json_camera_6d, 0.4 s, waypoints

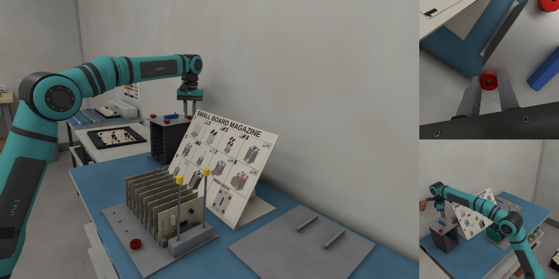R -91 -109 1081, -4 95 32, -100 -5 1, 24. Base. Camera 463, 4 -95 -32
{"arm": {"position": [-0.091, -0.109, 1.081], "rotation": [-0.023, 0.318, -0.948, -0.999, -0.047, 0.008], "gripper": 0.024}, "base": [0.000, 0.000, 0.000]}

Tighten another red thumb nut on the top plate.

{"arm": {"position": [-0.092, -0.109, 1.080], "rotation": [-0.065, 0.315, -0.947, -0.997, -0.061, 0.048], "gripper": 0.039}, "base": [0.000, 0.000, 0.000]}
